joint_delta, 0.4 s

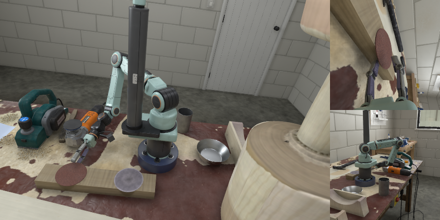R joints -42 76 22 124 -44 13 -24, -105 295 51, -92 25 -31, -30 9 95, 30. Camera -624 23 643, 84 -4 -54, 3 -99 11

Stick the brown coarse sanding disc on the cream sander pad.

R497499503500501497503470
